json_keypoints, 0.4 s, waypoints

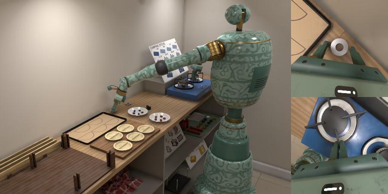R 407 16 983, 11 23 -97, 91 -41 0, 5. L 471 691 883, 27 32 -91, 77 -64 0, 70. Base. Camera -1162 1623 1706, 75 -55 -37, -59 -81 0
{"right": {"points": [394.3, -11.7, 1099.1, 396.0, 21.1, 983.0, 418.4, 11.1, 983.1]}, "left": {"points": [438.6, 651.8, 992.0, 505.8, 662.0, 883.2, 435.9, 719.5, 883.1]}, "base": [0.0, 0.0, 0.000]}

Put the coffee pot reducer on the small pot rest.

{"right": {"points": [393.7, -12.7, 1090.7, 397.7, 19.9, 974.8, 415.9, 11.7, 974.9]}, "left": {"points": [439.1, 652.0, 985.4, 506.1, 662.1, 876.6, 436.4, 719.7, 876.5]}, "base": [0.0, -0.1, 0.000]}
